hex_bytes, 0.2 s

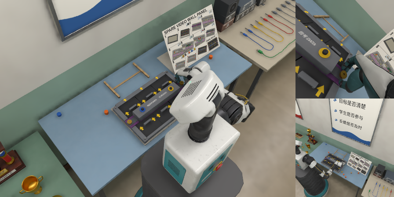R 200 1310 1020, 1 100 1, -74 0 68, 30, tips 15 24 124, 24 69 126, 6 69 125, -10 41 66, -21 39 59. Base. Camera 1367, -1 82 57, 100 1 0

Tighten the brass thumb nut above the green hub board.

7FC7FF80D80D804455B06800800800800800800800800800800800800800800800800800800
